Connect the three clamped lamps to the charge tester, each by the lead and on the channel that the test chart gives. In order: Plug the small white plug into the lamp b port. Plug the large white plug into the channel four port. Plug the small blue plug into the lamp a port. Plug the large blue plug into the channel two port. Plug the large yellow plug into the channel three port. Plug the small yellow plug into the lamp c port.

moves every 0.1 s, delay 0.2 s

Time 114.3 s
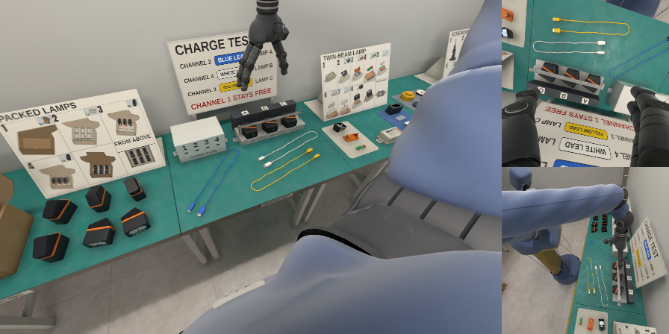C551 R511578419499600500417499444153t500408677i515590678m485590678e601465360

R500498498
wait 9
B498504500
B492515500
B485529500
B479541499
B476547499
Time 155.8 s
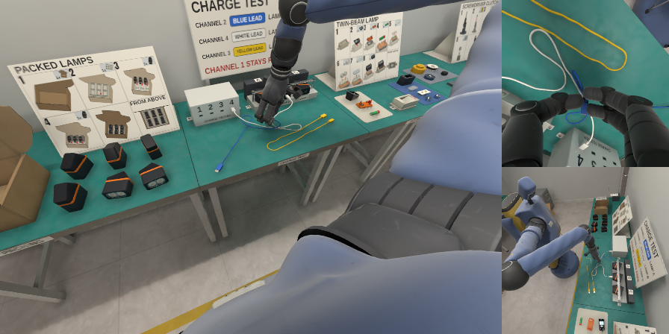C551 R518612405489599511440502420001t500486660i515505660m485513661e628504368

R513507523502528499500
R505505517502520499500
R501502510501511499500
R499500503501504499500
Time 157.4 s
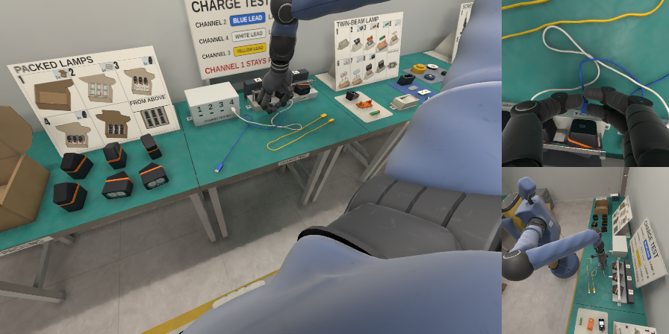C551 R523615427500599517408506461002t500485660i515506660m485513661e618496371

R495499508501501500500
hold
hold
hold
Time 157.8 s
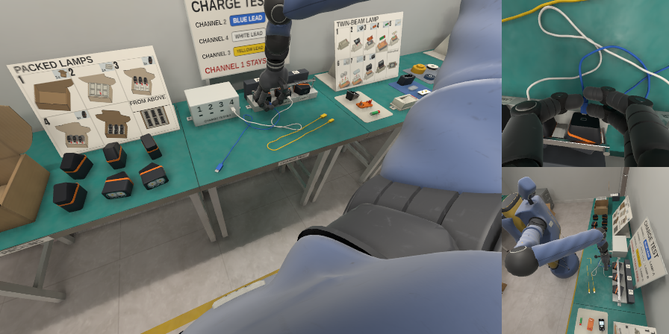C551 R521616432501598517407507463002t500485660i515506660m485513661e612494374

hold
R498499502501500499500
R496499505502500498500e490500506
R496498505e491501506
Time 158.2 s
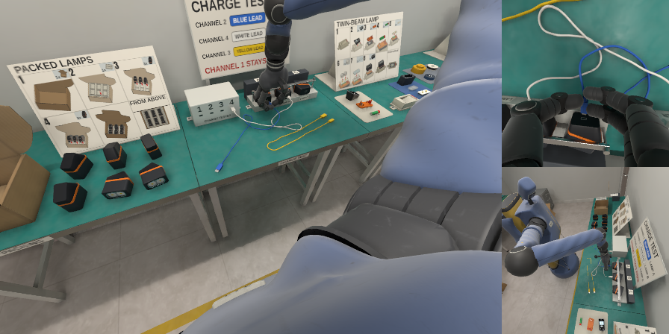C551 R521616432501598518407507463002t500485660i515506660m485513661e612494374

R498499503501500499500e496502504
R500499502e498502502
R499498502e498502502
Rm500496498e498503502
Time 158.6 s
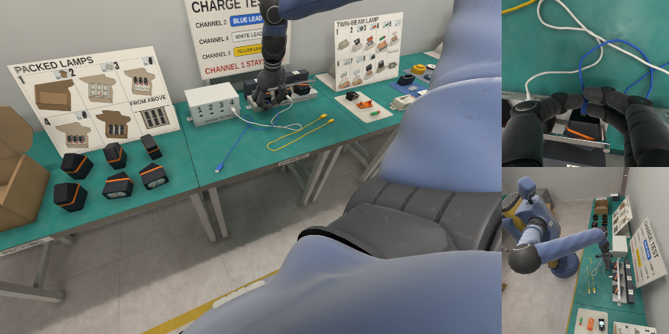C551 R520617434503598519408510463002t500485660i515506660m485513661e609493376

Rt500505497i500497498
hold
Rt500506497i500496498m500495498
Rt500507496m500494497
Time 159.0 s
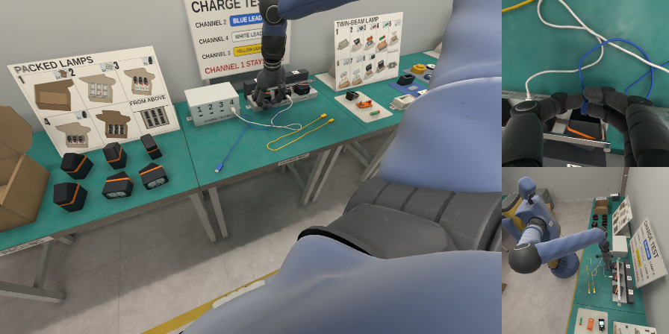C551 R520616435503598519407510463002t500485660i515506660m485513661e609493376

R498498502i500496498
R498497505
R497496506
R496496507
R495497508
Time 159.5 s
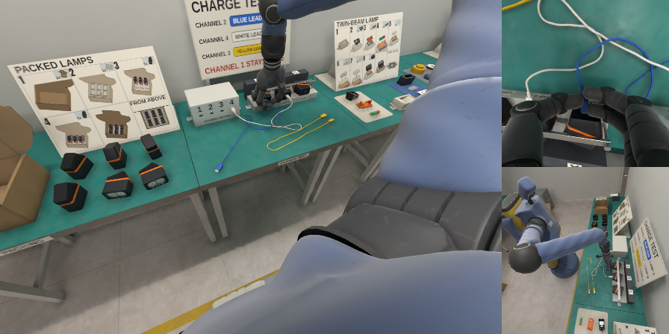C551 R520616436503598519407510463001t500486660i515505660m485513661e608493376

R495497508
hold
hold
R498498503
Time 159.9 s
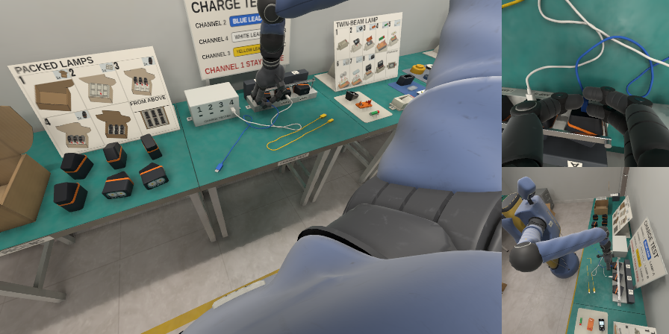C551 R519616437503598519407510463001t500485660i515505660m485513661e607492377

R499499500
R499499499
hold
hold
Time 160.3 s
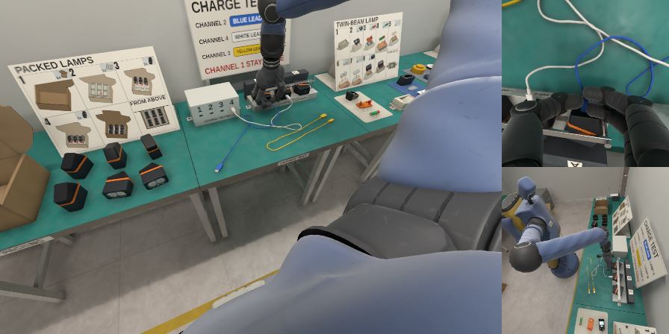C551 R519616437503598520407510464001t500485660i515505660m485513661e607492377

Rt500506496i500498498m500495497
R499499500t500501497i500504499m500500498
Rt500495499i500512500m500505499
Rt500493500i500512500m500507499
Ri500513501
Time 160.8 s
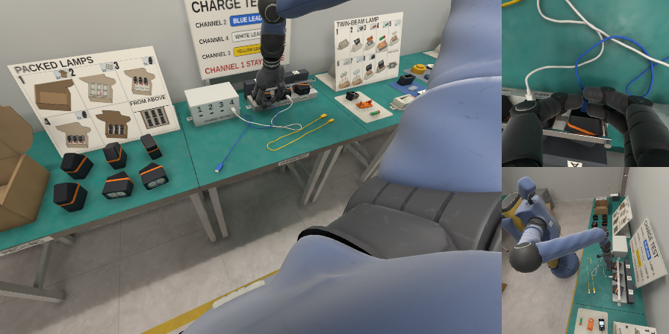C551 R519616437503598520407510464002t500485659i515506659m485513661e608493376

Rt500497500i500507501
Ri500503501
hold
R500494497500498500500i500499500
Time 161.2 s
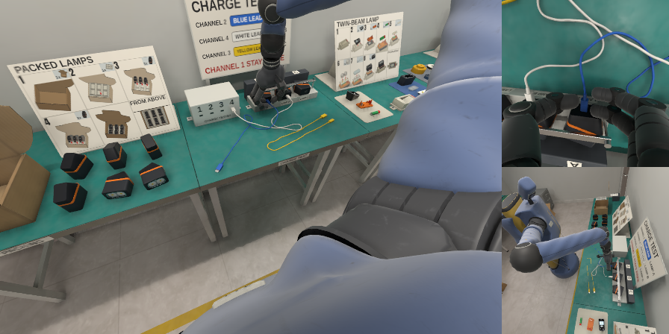C551 R519616437503598520407510463018t500479659i515520660m485519660e608492376

R501486495500495500500i500499500
R503477489499491500500
R504470482499486500500
R501469472499479500500
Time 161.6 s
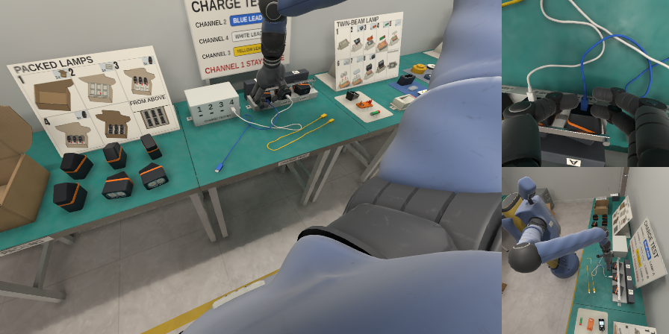C551 R519614436502598520409510460019t500478658i515520660m485520660e609492375

R497475461499471500500e529506484
R491483454498466500500
R486490452498463501500
R480496453497463500500
